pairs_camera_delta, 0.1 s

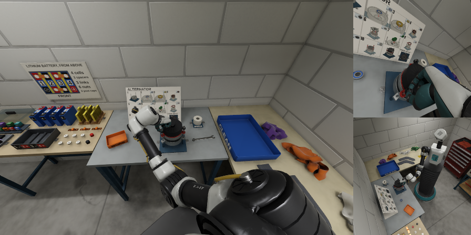R -88 71 756, 0 74 67, 51 -57 64, 1, tips 16 34 122, 17 56 123, 6 43 72, -10 40 64, -21 39 58. Base. Head -37 41. Camera 733, 0 -75 -66

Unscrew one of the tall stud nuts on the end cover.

position x=-1 y=-1 z=-3 rotation rx=-0.1 ry=+0.0 rz=+0.0 grip=-1 thumb thumb_x=+1 thumb_y=+9 thumb_z=-3 index index_x=+2 index_y=-13 index_z=-4 middle middle_x=+0 middle_y=+0 middle_z=-3 ring ring_x=+0 ring_y=+0 ring_z=-3 little little_x=+1 little_y=+1 little_z=-2 | base forward=+0 left=+0 turn_left=+0.0
